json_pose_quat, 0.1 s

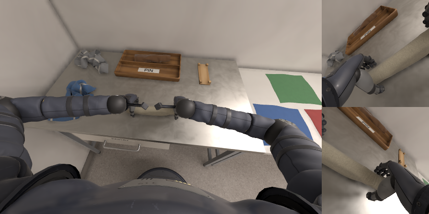R 472 -41 888, 0 0 -100, 100 2 0, 69, tips 15 5 125, 21 89 125, 4 89 125, -12 90 121, -28 91 108. L 465 184 887, 0 0 -100, -100 -2 0, 70, tips 15 -5 124, 21 -90 125, 4 -90 125, -12 -90 121, -27 -88 109. Base. Head 6 57. Camera 120 7 1466, 54 5 -84, 10 -100 0
{"right": {"position": [0.472, -0.041, 0.888], "rotation": [0.001, 0.699, 0.715, 0.002], "gripper": 0.069, "thumb": [0.015, 0.005, 0.125], "index": [0.021, 0.089, 0.125], "middle": [0.004, 0.089, 0.125], "ring": [-0.012, 0.090, 0.121], "little": [-0.028, 0.091, 0.108]}, "left": {"position": [0.465, 0.184, 0.887], "rotation": [0.001, -0.714, 0.700, 0.000], "gripper": 0.070, "thumb": [0.015, -0.005, 0.124], "index": [0.021, -0.090, 0.125], "middle": [0.004, -0.090, 0.125], "ring": [-0.012, -0.090, 0.121], "little": [-0.027, -0.088, 0.109]}, "base": [0.000, 0.000, 0.000], "head": [0.098, 1.000]}

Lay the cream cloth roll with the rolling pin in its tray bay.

{"right": {"position": [0.472, -0.041, 0.880], "rotation": [0.002, 0.699, 0.715, 0.002], "gripper": 0.070, "index": [0.021, 0.089, 0.126], "ring": [-0.012, 0.089, 0.121], "little": [-0.028, 0.091, 0.109]}, "left": {"position": [0.465, 0.184, 0.879], "rotation": [0.001, -0.714, 0.700, -0.001], "thumb": [0.015, -0.004, 0.124], "middle": [0.004, -0.089, 0.125], "little": [-0.027, -0.092, 0.108]}, "head": [0.098, 0.998]}
